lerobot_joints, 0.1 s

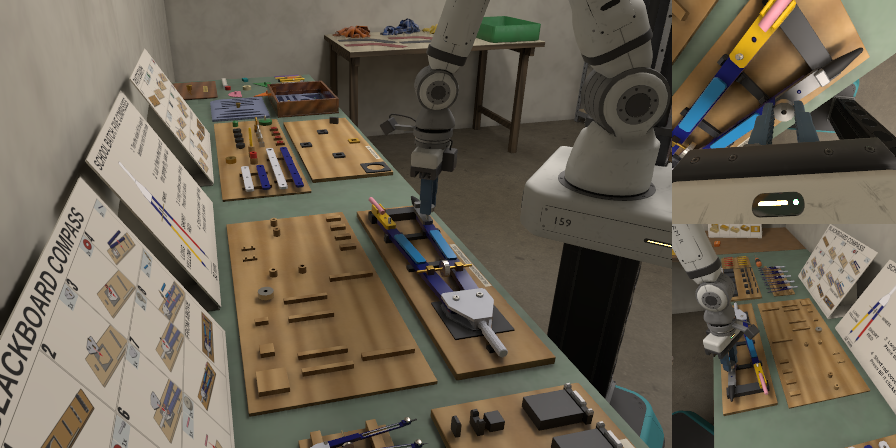R joints 59 21 142 0 17 -160, 225 -278 62, 0 0 -100, -98 -18 0, 23. Torso joints 505. Base. Camera 1147 132 511, -74 -50 -44, -55 83 -1
{"j1.pos": 59.3, "j2.pos": 21.1, "j3.pos": 142.1, "j4.pos": -0.3, "j5.pos": 16.5, "j6.pos": -159.6, "grip.pos": 21, "t1.pos": 505.0, "forward.pos": 0.0, "left.pos": 0.0, "turn_left.pos": 0.0}

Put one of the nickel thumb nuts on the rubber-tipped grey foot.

{"j1.pos": 59.3, "j2.pos": 21.8, "j3.pos": 142.2, "j4.pos": -0.3, "j5.pos": 15.7, "j6.pos": -159.5, "grip.pos": 0, "t1.pos": 505.0, "forward.pos": 0.0, "left.pos": 0.0, "turn_left.pos": 0.0}
